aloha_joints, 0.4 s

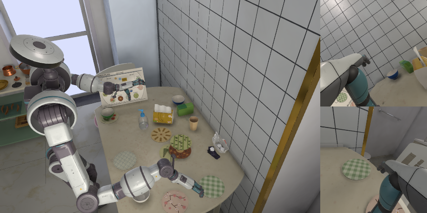R joints 13 31 6 100 12 -72 55, 633 -519 76, 16 18 -97, 65 -76 -3, 119, tips 21 -37 138, 29 152 138, 6 152 139. L joints -6 62 -14 117 -37 -29 95, 598 411 180, 66 -1 -75, -75 1 -66, 119, tips 22 38 137, 30 -152 138, 5 -153 138. Torso joints 555. Base. Camera 229 -1295 1441, 24 73 -64, 94 -35 -4
[-0.108, 1.090, -0.237, 2.047, -0.649, -0.514, 1.662, 1.00, 0.022, 0.038, 0.137, 0.030, -0.152, 0.138, 0.005, -0.153, 0.138, 0.221, 0.542, 0.110, 1.741, 0.214, -1.253, 0.955, 1.00, 0.021, -0.037, 0.138, 0.029, 0.152, 0.138, 0.006, 0.152, 0.139, 0.555, 0.000, 0.000, 0.000]

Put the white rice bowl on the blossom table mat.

[-0.107, 1.090, -0.240, 2.046, -0.648, -0.517, 1.660, 1.00, 0.022, 0.037, 0.138, 0.030, -0.152, 0.138, 0.005, -0.153, 0.138, -0.133, 0.526, 0.338, 2.006, 0.418, -1.115, 0.941, 1.00, 0.022, -0.037, 0.138, 0.029, 0.152, 0.138, 0.006, 0.153, 0.138, 0.555, 0.000, 0.000, 0.000]
